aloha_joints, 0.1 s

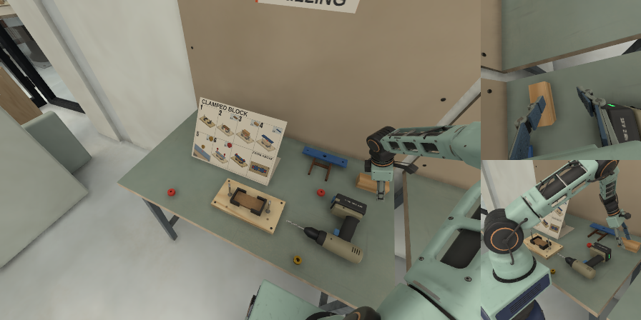R joints 27 61 36 86 -76 55 -47, 634 -143 93, 15 -40 -90, -99 -7 -13, 77. Torso joints 418. Base. Head 26 49. Camera -10 169 772, 60 29 -75, 43 -90 0
[0.467, 1.070, 0.637, 1.494, -1.319, 0.963, -0.820, 0.56, 0.418, 0.000, 0.000, 0.000, 0.449, 0.849]

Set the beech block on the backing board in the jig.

[0.431, 1.119, 0.642, 1.377, -1.276, 1.011, -0.877, 0.56, 0.418, 0.000, 0.000, 0.000, 0.449, 0.849]
